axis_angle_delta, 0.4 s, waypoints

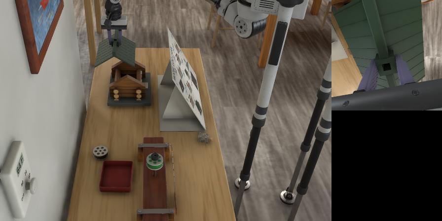R 809 111 218, 0 0 -100, 94 35 0, 32. Base. Camera 119 1547 1094, 23 -75 -63, -95 -31 3

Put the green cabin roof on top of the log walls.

position: 0.3 1.3 -1.3; rotation: 0.50 -0.30 0.81 0.4; gripper: 0.0
base: 0.0 0.0 0.0
